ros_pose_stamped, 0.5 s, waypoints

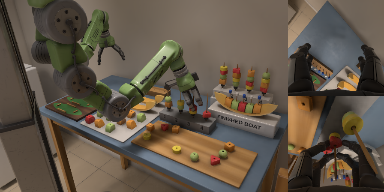R 550 -141 97, 34 -19 -92, 49 87 0, 27, tips 19 -21 146, 18 23 146, -18 8 142, -18 -7 142. L 362 479 175, 15 14 -98, 94 -31 10, 126, tips 18 74 147, 18 -74 147, -18 -74 147, -18 74 147. Base. Camera 37 -910 583, 31 85 -43, 92 -38 -8
right_pose: {position: {x: 0.5503, y: -0.1407, z: 0.0971}, orientation: {x: 0.248, y: 0.948, z: -0.049, w: 0.193}}
right_gripper: {position: 0.0273}
right_thumb: {thumb_x: 0.0187, thumb_y: -0.0207, thumb_z: 0.1457}
right_index: {index_x: 0.0184, index_y: 0.0226, index_z: 0.1460}
right_middle: {middle_x: -0.0184, middle_y: 0.0077, middle_z: 0.1422}
right_ring: {ring_x: -0.0184, ring_y: -0.0069, ring_z: 0.1422}
left_pose: {position: {x: 0.3619, y: 0.4789, z: 0.1746}, orientation: {x: -0.804, y: -0.586, z: -0.102, w: 0.013}}
left_gripper: {position: 0.1261}
left_thumb: {thumb_x: 0.0184, thumb_y: 0.0740, thumb_z: 0.1466}
left_index: {index_x: 0.0184, index_y: -0.0741, index_z: 0.1465}
left_middle: {middle_x: -0.0184, middle_y: -0.0741, middle_z: 0.1465}
left_ring: {ring_x: -0.0184, ring_y: 0.0741, ring_z: 0.1465}
base: {forward: 0.0000, left: 0.0000, turn_left: 0.000}

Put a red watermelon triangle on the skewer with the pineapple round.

right_pose: {position: {x: 0.5502, y: -0.1420, z: 0.0958}, orientation: {x: 0.248, y: 0.948, z: -0.049, w: 0.193}}
right_gripper: {position: 0.0369}
right_thumb: {thumb_x: 0.0187, thumb_y: -0.0259, thumb_z: 0.1458}
right_index: {index_x: 0.0184, index_y: 0.0275, index_z: 0.1461}
right_middle: {middle_x: -0.0184, middle_y: 0.0163, middle_z: 0.1431}
right_ring: {ring_x: -0.0184, ring_y: -0.0158, ring_z: 0.1431}
left_pose: {position: {x: 0.3625, y: 0.4787, z: 0.1746}, orientation: {x: -0.804, y: -0.586, z: -0.102, w: 0.013}}
base: {forward: 0.0001, left: 0.0000, turn_left: 0.000}
